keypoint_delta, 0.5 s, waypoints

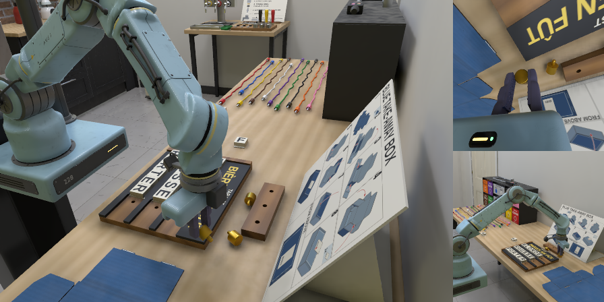R -56 402 452, -2 100 2, 58 0 81, 22. Base. Camera 473, -2 49 87, 100 4 0

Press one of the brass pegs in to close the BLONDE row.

R489503485473484602461484552 B500500500
